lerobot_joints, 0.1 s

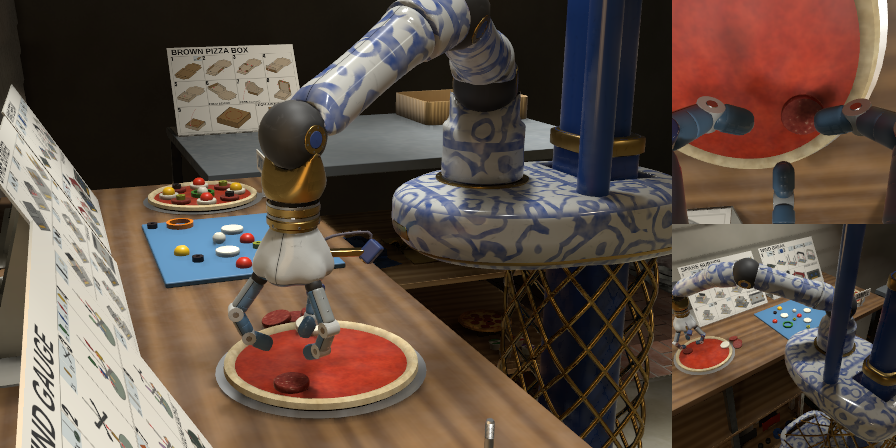R joints -57 64 -31 60 29 64 -22, 511 402 52, 1 -3 -100, 64 77 -2, 48, tips 0 -32 133, 28 16 133, -28 16 133. Torso joints 521. Base. Camera 743 1281 459, -30 -91 -27, -95 31 -1
{"j1.pos": -57.0, "j2.pos": 63.7, "j3.pos": -30.6, "j4.pos": 60.4, "j5.pos": 28.6, "j6.pos": 63.5, "j7.pos": -21.9, "grip.pos": 34, "thumb_x.pos": 0.0, "thumb_y.pos": -32.3, "thumb_z.pos": 133.2, "index_x.pos": 27.8, "index_y.pos": 16.3, "index_z.pos": 133.3, "middle_x.pos": -27.8, "middle_y.pos": 15.8, "middle_z.pos": 133.0, "t1.pos": 521.2, "forward.pos": 0.0, "left.pos": 0.0, "turn_left.pos": 0.0}

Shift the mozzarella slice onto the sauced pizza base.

{"j1.pos": -58.7, "j2.pos": 56.2, "j3.pos": -30.2, "j4.pos": 73.7, "j5.pos": 24.8, "j6.pos": 59.0, "j7.pos": -39.2, "grip.pos": 35, "thumb_x.pos": 0.0, "thumb_y.pos": -32.9, "thumb_z.pos": 133.3, "index_x.pos": 28.3, "index_y.pos": 16.5, "index_z.pos": 133.5, "middle_x.pos": -28.3, "middle_y.pos": 16.0, "middle_z.pos": 133.2, "t1.pos": 522.2, "forward.pos": 0.0, "left.pos": 0.0, "turn_left.pos": 0.0}
